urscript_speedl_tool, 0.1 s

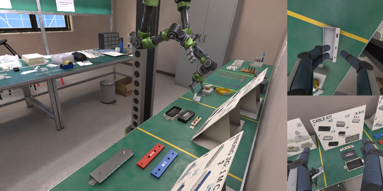R 359 227 1053, 48 65 -59, -78 1 -63, 126, tips 0 -75 146, 12 74 147, -12 74 147. L 441 531 1240, 3 100 -1, -92 3 40, 26, tips 0 22 145, 12 -21 147, -12 -21 147. Base. Camera 596, 2 43 90, 100 -5 0

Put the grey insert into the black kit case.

speedl(in_tool([0.000, 0.000, 0.000, 0.00, 0.00, 0.00]), a=5) # right
rq_move(0) # right
set_thumb([0.000, 0.000, 0.000]) # right
set_index([0.000, 0.000, 0.000]) # right
set_middle([0.000, 0.000, 0.000]) # right
speedl(in_tool([-0.009, -0.002, 0.040, 0.00, 0.00, 0.00]), a=5) # left
rq_move(202) # left
set_thumb([0.000, 0.000, 0.000]) # left
set_index([0.000, 0.000, 0.000]) # left
set_middle([0.000, 0.000, 0.000]) # left
set_base([0.000, 0.000, 0.00])
